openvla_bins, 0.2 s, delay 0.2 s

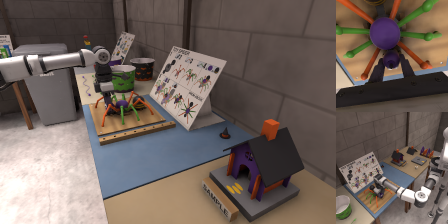R -266 -24 862, -1 89 45, 45 41 -80, 37. Base. Camera 414, 1 -89 -45

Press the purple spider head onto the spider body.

128 132 130 128 128 128 62 128 128 128
